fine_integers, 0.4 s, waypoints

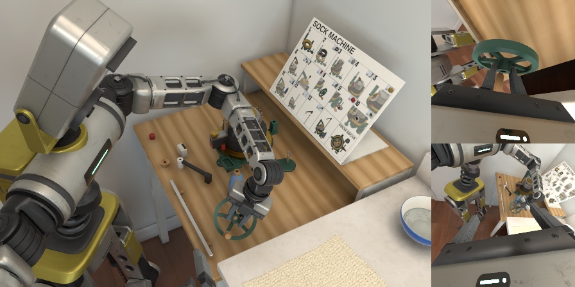R 357 -239 468, -34 81 -48, 66 57 49, 110. L 388 148 116, -35 -9 -93, 93 -13 -34, 28. Base. Camera 503 -518 1061, -18 70 -69, 97 25 0
35670,-23927,46785,-6496,-21633,-10313,11000,38835,14817,11565,-21903,-19441,4853,2765,0,0,0

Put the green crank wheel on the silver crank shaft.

35616,-23917,46841,-6492,-21634,-10316,11000,45178,21472,12068,-16273,-21475,802,0,-5,4,1
